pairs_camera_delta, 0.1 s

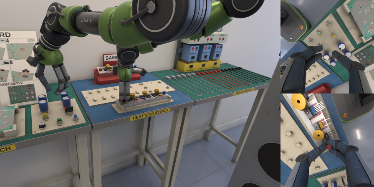R -68 16 756, -8 90 44, 14 44 -89, 2, tips 0 -9 145, 12 9 145, -12 11 146. L -296 -18 628, -7 90 44, -96 -19 22, 24, tips 0 21 145, 12 -20 146, -12 -20 146. Base. Camera 392, 7 -90 -43

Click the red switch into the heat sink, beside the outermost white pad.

R: position x=+0 y=+9 z=+3 rotation rx=-0.1 ry=+0.1 rz=-0.2 grip=-2 thumb thumb_x=+0 thumb_y=+13 thumb_z=-6 index index_x=+0 index_y=-9 index_z=-3 middle middle_x=+0 middle_y=-9 middle_z=-4 | L: position x=-1 y=+0 z=+1 rotation rx=-0.1 ry=+0.0 rz=+0.0 grip=+1 thumb thumb_x=+0 thumb_y=+0 thumb_z=+0 index index_x=+0 index_y=+1 index_z=+0 middle middle_x=+0 middle_y=+1 middle_z=+0 | base forward=+0 left=+0 turn_left=+0.0
